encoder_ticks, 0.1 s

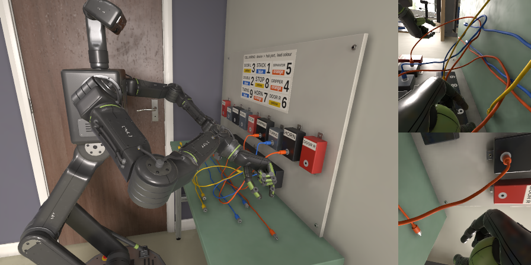R joints 43 55 -54 113 5 -94 31, 505 -391 144, 4 -70 -71, 100 -3 9, 11, tips 15 28 124, 15 65 125, 6 43 75, -10 40 66, -22 39 59. L joints 82 25 -116 80 19 0 13, 596 1 67, 69 -16 -70, 14 99 -9, 12, tips 15 -28 125, 15 -66 125, 7 -44 75, -10 -40 67, -22 -40 59. Torso joints 446. Base. Camera 176 -890 497, 23 93 -29, 97 -24 2
2532,2670,1438,3334,2110,983,2406,11,15,28,124,15,65,125,6,43,75,-10,40,66,-22,39,59,2980,2336,729,2960,2267,2045,2197,12,15,-28,125,15,-66,125,7,-44,75,-10,-40,67,-22,-40,59,446,0,0,2048

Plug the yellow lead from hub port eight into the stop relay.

2504,2630,1406,3235,2054,1063,2444,11,15,28,124,15,66,125,6,43,75,-10,40,66,-21,39,59,2960,2324,735,2925,2262,2061,2191,11,15,-28,124,15,-66,126,7,-44,75,-10,-40,67,-21,-40,59,445,0,0,2048
